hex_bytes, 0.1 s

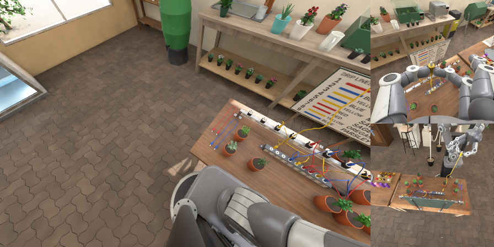R 541 129 273, 81 53 24, 31 -5 -95, 6, tips 0 -17 159, 30 95 177, 0 12 161, -30 95 177. Base. Head 35 61. Camera 858, 0 87 49, 100 0 0

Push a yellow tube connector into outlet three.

7AA8C080B74C7E588EFFF800800800800800800800800800800800800800800800800800
